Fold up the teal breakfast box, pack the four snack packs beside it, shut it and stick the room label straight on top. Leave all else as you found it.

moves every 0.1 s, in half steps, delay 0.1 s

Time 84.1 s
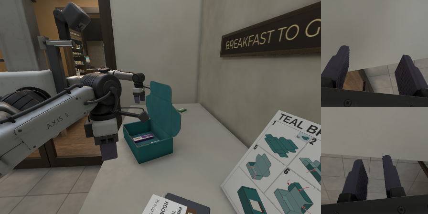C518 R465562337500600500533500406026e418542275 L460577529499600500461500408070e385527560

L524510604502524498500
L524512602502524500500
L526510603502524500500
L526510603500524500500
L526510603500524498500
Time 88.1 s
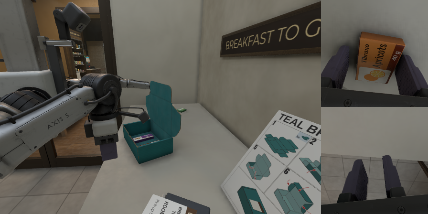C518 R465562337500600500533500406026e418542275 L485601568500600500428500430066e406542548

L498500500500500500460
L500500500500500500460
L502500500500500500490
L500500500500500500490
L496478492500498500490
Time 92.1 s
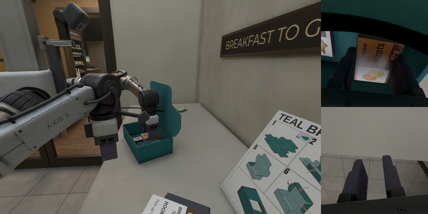C518 R465562337500600499533499406026e418542275 L487588403499600500546500411051e441528469

L502536504e502514496
L500522500
L500512498
hold
L500502502
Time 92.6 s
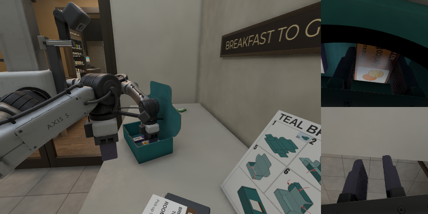C518 R465562337500600500533500406026e418542275 L488596403500600500546500411051e441533469

hold
hold
L500500500500500500519
hold
hold
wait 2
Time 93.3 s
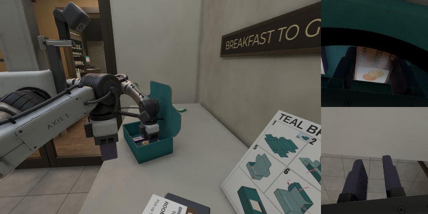C518 R465562337500600500533500406026e418542275 L488596404500600500546500411054e441533469

hold
hold
hold
L500476500
L498432498
L494406508500498500500
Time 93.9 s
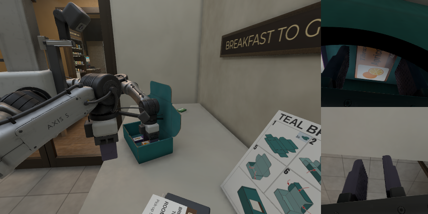C518 R465562337500600500533500406026e418542275 L487594404500600500546500411070e441532469

L486408526500496500500e493440536
L471432549500494500500e491446564
L457466575500490502500e488460590
L448488591500488502500
L444496595500486502500
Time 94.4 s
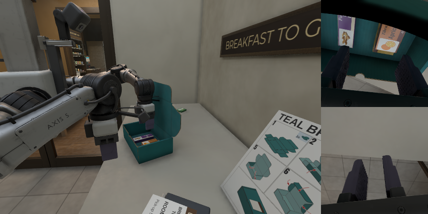C518 R465562337500600500533500406026e418542275 L482574413500600500550500413070e439519483

L444498595500486502500
L446498595500488502500e464480597
L446498595500488500500
L446498595500486500500
L446498595502486502500
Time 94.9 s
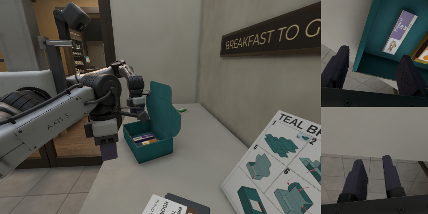C518 R465562337500600500533500406026e418542275 L467573439501600499560499420070e431513511

L446498595502488502500
L448498595500488502500e436494585
L450500597500486502500e430498583
L458502601500486502500e427504579
L466504603500488502500e423508575
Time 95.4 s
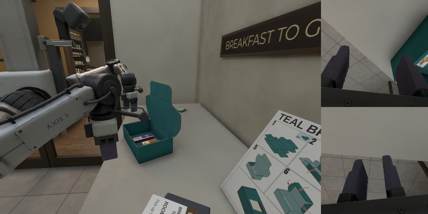C518 R465562337500600500533500406026e418542275 L453572465500600500570500428070e414512535

L476506606500488500500
L484510606502486500500
L490510606502486502500
L494512606500488502500
L496512606500488500500e429516539
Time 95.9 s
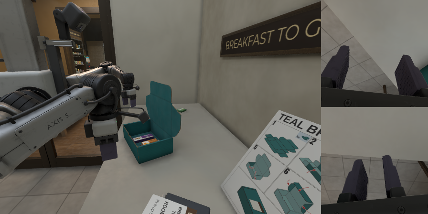C518 R465562337500600500533500406026e418542275 L447574493500600500578500437070e393516554

L494510606502488500500
L496510608502486500500
L496512608500486500500
L496512606500488500500
L496510606502488500500e454512515
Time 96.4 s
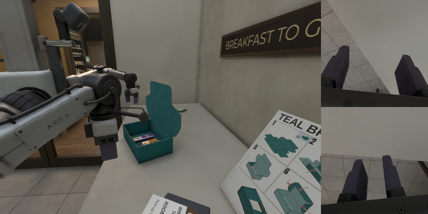C518 R465562337500600500533500406026e418542275 L446577523500600499585500447070e375522563

L496510606502488500500e460510511
L496510606500488500500e466512509
L496512608500486500500e472514507
L496512608502486500500e478512506
L496512606502488500500e484512504
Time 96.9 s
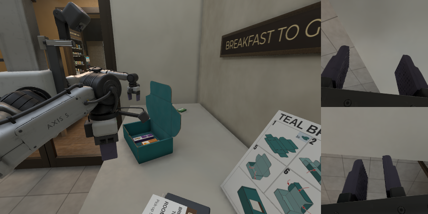C518 R465562337500600500533500406026e418542275 L445580552500600499591500457070e365525566

L496510604500488500500e494508502
L496508582500490500500e500502500
L499504538e502502500
L502500506
hold
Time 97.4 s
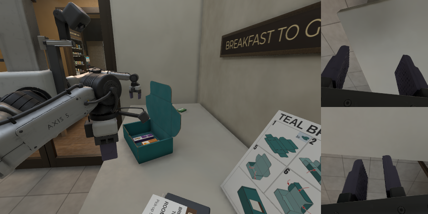C518 R465562337500600500533500406026e418542275 L443582575499600499594500466070e363528566

hold
hold
B500500499
B504499491
B511496477
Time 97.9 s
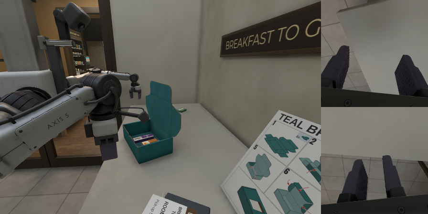C518 R465562337500600500533500405026e418542275 L444582574500600499594500466070e363528566

B520494461
B527494448
B532493438
B534493432
B534495431
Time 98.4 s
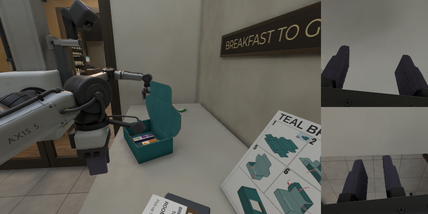C518 R463562322500600500518500402026e407542268 L479582560500600499587500451070e398528564

B532498435
L499500502 B529500443
B523501454
B515501468
B507500484
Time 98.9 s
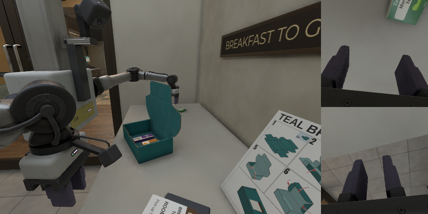C518 R456562304500600500495500400026e389542264 L526582532499600500574500433070e448528555

hold
hold
hold
hold
hold
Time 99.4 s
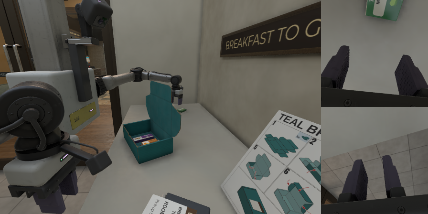C518 R454562302500600500492500400026e386542264 L530582528499600500572500431070e453528553

hold
hold
hold
hold
L529520529500500500511
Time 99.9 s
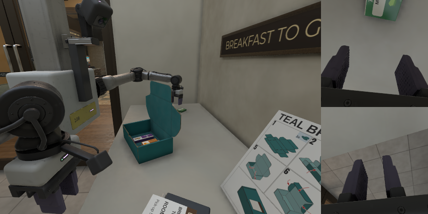C518 R454562302500600500492500400026e386542264 L530582528499600500572500431070e453528553

L556544557
L562560561
L554566551501500497500
L530558531
L508540510
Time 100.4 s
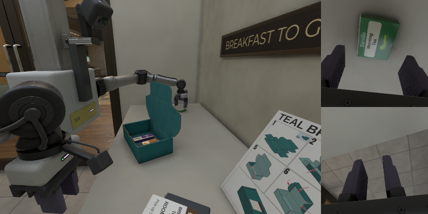C518 R454562302500600500492500400026e386542264 L542594539499600499572500431081e463533547

L501526502
L501518502
L500510500
hold
hold
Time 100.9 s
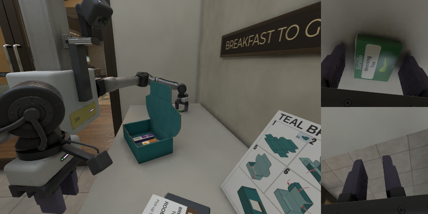C518 R454562302500600500492500400026e386542264 L544601541500600500572500431081e464536546

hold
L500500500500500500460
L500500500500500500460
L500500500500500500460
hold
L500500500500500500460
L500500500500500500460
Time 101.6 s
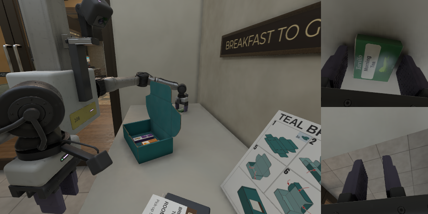C518 R454562302500600500492500400026e386542264 L543601541500600500572500431069e464536546

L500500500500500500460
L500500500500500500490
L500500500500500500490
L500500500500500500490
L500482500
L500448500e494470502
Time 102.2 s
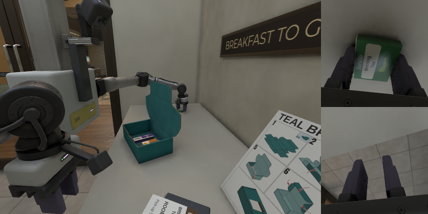C518 R454562302500600500492500400026e386542264 L543601541500600500572500431054e464536546

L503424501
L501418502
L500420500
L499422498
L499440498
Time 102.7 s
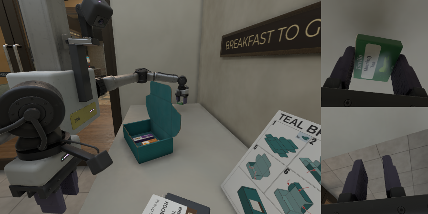C518 R454562302500600500492500400026e386542264 L544583541500600500572500431055e462528546

L500470500
hold
hold
hold
B497500505
